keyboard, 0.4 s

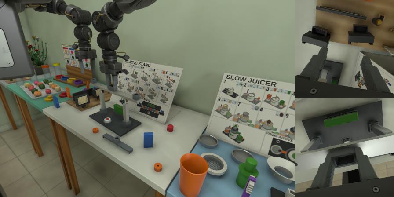R -167 253 701, 1 100 0, 77 0 -64, 36. L -354 229 908, 0 100 0, 64 0 77, 60. Base. Camera 448, 1 41 91, 100 -2 0

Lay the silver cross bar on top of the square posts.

R> a1 f8 s1 x11
